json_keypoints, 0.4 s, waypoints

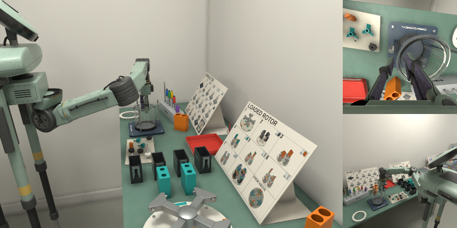R 672 194 145, 0 4 -100, 0 100 4, 28. Base. Camera 446 -1115 624, 25 90 -36, 96 -28 -3
{"arm": {"points": [671.4, 189.1, 264.7, 671.9, 170.3, 143.7, 671.9, 218.5, 145.9]}, "base": [0.0, 0.0, 0.000]}

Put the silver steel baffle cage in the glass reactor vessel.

{"arm": {"points": [670.1, 151.2, 294.0, 670.9, 132.5, 173.1, 670.5, 180.7, 175.3]}}
